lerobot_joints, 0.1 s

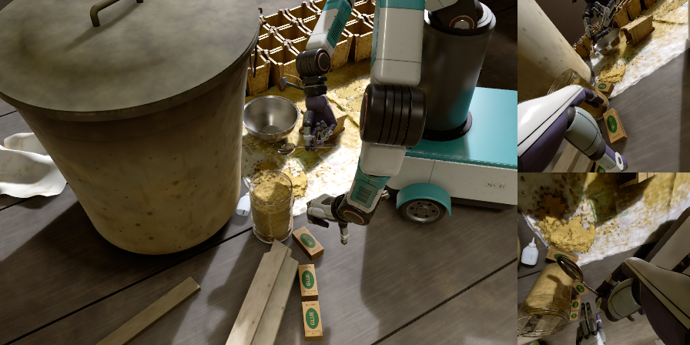R joints 46 20 -84 90 49 -43 171, 320 149 198, 7 94 -34, -43 -28 -86, 0, tips 15 41 121, 23 53 121, 6 55 122, -8 29 64, -17 31 56. L joints 20 64 -76 83 -113 -23 154, 240 346 118, 0 0 -100, -76 65 0, 93, tips 15 10 122, 24 -103 119, 7 -105 122, -9 -31 78, -18 -32 70. Torso joints 6. Camera 181 1194 1204, 18 -66 -72, -98 -22 -4
{"right_j1.pos": 45.8, "right_j2.pos": 19.9, "right_j3.pos": -83.8, "right_j4.pos": 89.9, "right_j5.pos": 48.8, "right_j6.pos": -42.9, "right_j7.pos": 171.4, "right_grip.pos": 0, "right_thumb_x.pos": 14.8, "right_thumb_y.pos": 40.8, "right_thumb_z.pos": 120.6, "right_index_x.pos": 23.2, "right_index_y.pos": 53.4, "right_index_z.pos": 120.8, "right_middle_x.pos": 5.9, "right_middle_y.pos": 54.8, "right_middle_z.pos": 122.1, "right_ring_x.pos": -7.9, "right_ring_y.pos": 29.0, "right_ring_z.pos": 64.0, "right_little_x.pos": -17.2, "right_little_y.pos": 30.9, "right_little_z.pos": 56.4, "left_j1.pos": 19.8, "left_j2.pos": 64.4, "left_j3.pos": -76.4, "left_j4.pos": 82.8, "left_j5.pos": -113.1, "left_j6.pos": -23.4, "left_j7.pos": 154.4, "left_grip.pos": 100, "left_thumb_x.pos": 15.1, "left_thumb_y.pos": 9.9, "left_thumb_z.pos": 122.1, "left_index_x.pos": 23.9, "left_index_y.pos": -103.1, "left_index_z.pos": 118.9, "left_middle_x.pos": 6.6, "left_middle_y.pos": -105.4, "left_middle_z.pos": 122.4, "left_ring_x.pos": -8.6, "left_ring_y.pos": -31.4, "left_ring_z.pos": 78.1, "left_little_x.pos": -18.1, "left_little_y.pos": -32.0, "left_little_z.pos": 69.9, "t1.pos": 5.8}

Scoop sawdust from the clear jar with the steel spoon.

{"right_j1.pos": 34.2, "right_j2.pos": 18.4, "right_j3.pos": -72.8, "right_j4.pos": 87.3, "right_j5.pos": 31.8, "right_j6.pos": -45.1, "right_j7.pos": 171.6, "right_grip.pos": 0, "right_thumb_x.pos": 15.2, "right_thumb_y.pos": 50.8, "right_thumb_z.pos": 116.6, "right_index_x.pos": 22.6, "right_index_y.pos": 47.5, "right_index_z.pos": 119.0, "right_middle_x.pos": 6.1, "right_middle_y.pos": 51.0, "right_middle_z.pos": 120.5, "right_ring_x.pos": -8.2, "right_ring_y.pos": 29.2, "right_ring_z.pos": 63.1, "right_little_x.pos": -17.0, "right_little_y.pos": 31.0, "right_little_z.pos": 57.4, "left_j1.pos": 19.7, "left_j2.pos": 64.4, "left_j3.pos": -76.4, "left_j4.pos": 82.7, "left_j5.pos": -113.0, "left_j6.pos": -23.5, "left_j7.pos": 154.4, "left_grip.pos": 100, "left_thumb_x.pos": 14.9, "left_thumb_y.pos": 9.7, "left_thumb_z.pos": 122.0, "left_index_x.pos": 24.1, "left_index_y.pos": -103.7, "left_index_z.pos": 119.2, "left_middle_x.pos": 6.6, "left_middle_y.pos": -105.0, "left_middle_z.pos": 122.6, "left_ring_x.pos": -8.9, "left_ring_y.pos": -31.4, "left_ring_z.pos": 77.2, "left_little_x.pos": -17.8, "left_little_y.pos": -32.3, "left_little_z.pos": 70.0, "t1.pos": 5.5}
